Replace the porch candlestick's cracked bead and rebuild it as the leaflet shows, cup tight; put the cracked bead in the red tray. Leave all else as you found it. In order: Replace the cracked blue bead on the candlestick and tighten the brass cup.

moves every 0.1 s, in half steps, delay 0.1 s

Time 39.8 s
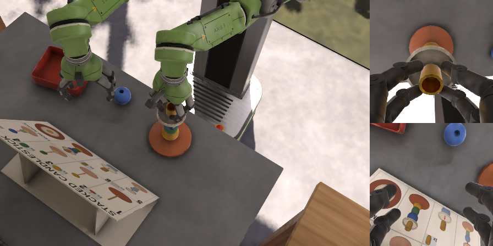C563 R453718383500600500600500501086t518449647i518551647m482551647r482449647e484670453 L507721374500600500424500565021t518518647i518482646m482481647r482519646e562670427

L502500502500524500500
L502500502500566500500t500499500m500501500
L500500502500596500500
L500502502500606500500
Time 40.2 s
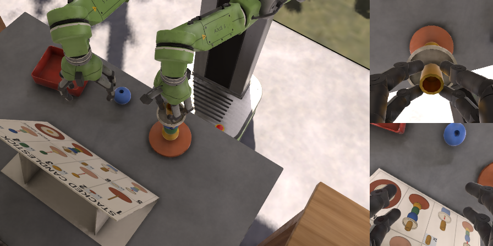C563 R454718383500600500600500501086t518449647i518551647m482551647r482449647e484670453 L507721374500600500447500585019t518517647i518483647m482482646r482518646e562671427

L502502502500610500500
L503502504500610500500
L502502502500608500500
L500502502500608500500
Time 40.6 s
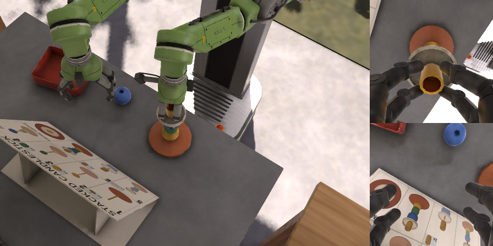C563 R453718383500600500600500501086t518449647i518551647m482551647r482449647e484670453 L507721374500600500524500597018t518517647i518483647m482483646r482517646e562674427

L500500502500608500500
L500500502500608500500
L502502502500608500500
L502502502500610500500
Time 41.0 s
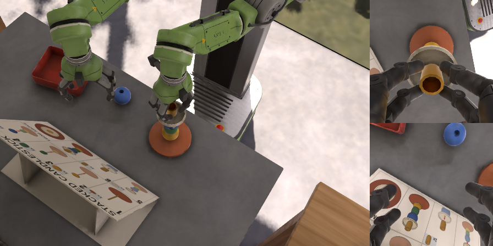C563 R454718383500600500600500501086t518449647i518551647m482551647r482449647e484670453 L507721374500600500586500551018t518517647i518483647m482483646r482517646e561678426

L502502502500608500500
L500500502500608500500e494504493
L500500502500608500500e495494497
Re499498496 L500502502500610500500e498490498
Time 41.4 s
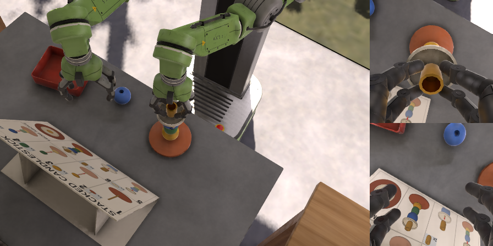C563 R454718383500600500600500501086t518449647i518551647m482551647r482449647e484670454 L507721374500600500596500474018t518517647i518483647m482483646r482517646e560681425

L502502502500608500500
L502502502500608500500
L502500502500610500500
L502502502498610500500
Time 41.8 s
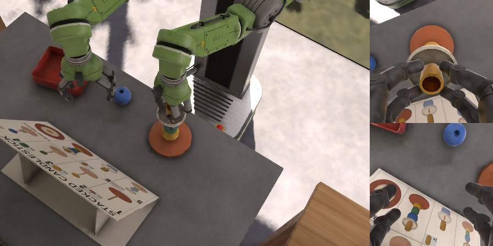C563 R454718383500600500600500501086t518449647i518551647m482551647r482449647e484671453 L507721374500600501549500413018t518517647i518483647m482483646r482517646e560681425

L500502502498608500500
L500500502500608500500
L500500502500608500500t500495500i500505500m500505500r500496500
L502502502500610500500
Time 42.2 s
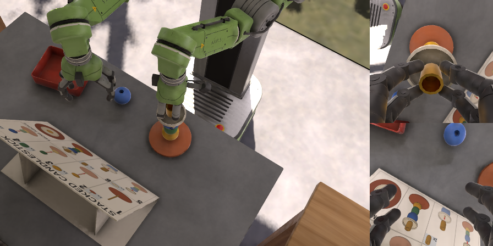C563 R454718383500600500600500501086t518449647i518551647m482551647r482449647e484671453 L507721374500600500471500404018t518517647i518483646m482483646r482517646e559685424

L502502502500608500500t500495500i500505500m500505500r500496500
L502500502500608500500t500495500i500505500m500505500r500496500
L502500502500584500500t500495500i500502500m500505500r500496500
L500500502500542500500t500495500i500499500m500501500r500495500
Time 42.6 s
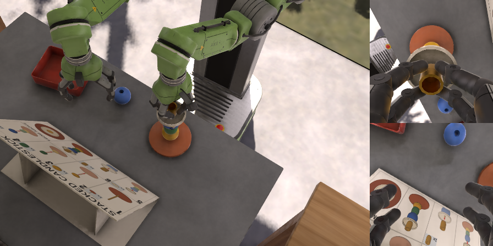C563 R454718383500600500600500501086t518449647i518551647m482551647r482449647e484671453 L507721374500600500412500452006t518510647i518489647m482488647r482513646e559687424

Lt500501500m500499500r500495500e513444512
Lt500497498i500506498m500505498r500496498
Lt500494497i500512496m500511496r500492496
Lt500490496i500516494m500515494r500488494
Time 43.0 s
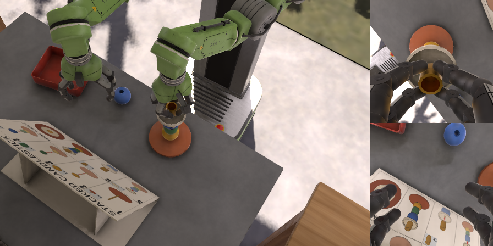C563 R453718383500600500600500501086t518449647i518551647m482551647r482449647e484671453 L507721374501600500408501462004t519509646i518488647m482489647r482510646e559687424

L502500502498478500500r500489495
L502500502498436500500
L500500502500406500500t499494497
L500500502500396500500
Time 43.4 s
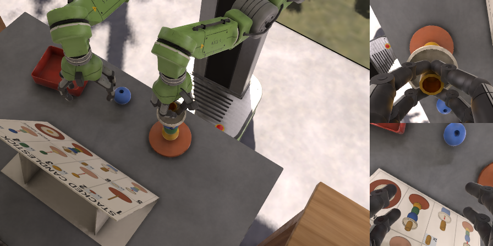C563 R454718383500600500600500501086t518449647i518551647m482551647r482449647e484671453 L507721374501600500423500436000t520506646i518492646m482492646r482509646e559686424

L500500502500396500500
L500500502500396500500
L502500502500396500500
L502500502498394500500
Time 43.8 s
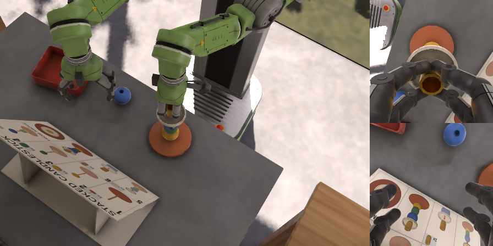C563 R454718383500600500600500501086t518449647i518551647m482551647r482449647e484670453 L507721374501600500489501401000t520506646i518492646m482492646r482509646e560681425

L502500502498396500500
L502500502500396500500
L502500502500396500500e499488494
L502500502500394500500
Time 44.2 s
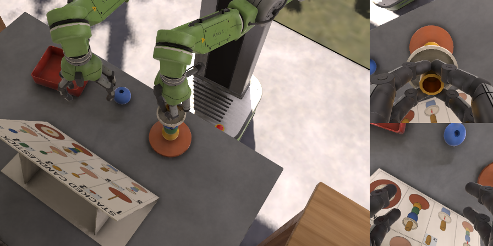C563 R453718383500600500600500501086t518449647i518551647m482551647r482449647e484670453 L507721374500600500562500421000t520506646i518492646m482493646r482509646e561676426

L502500502500394500500e497494496
L502500502500394500500e497498496
L502500502500394500500e497502496
L502500502500396500500e497498496
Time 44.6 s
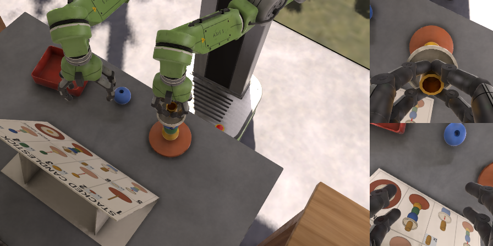C563 R453718383500600500600500501086t518449647i518551647m482551647r482449647e484671453 L507721374500600500599500486000t520506646i518492646m482493646r482509646e561676426

L502500502500396500500e497498496
L502500502500394500500e498498498
L502500502498394500500e498496498
L502500502498394500500e498498498
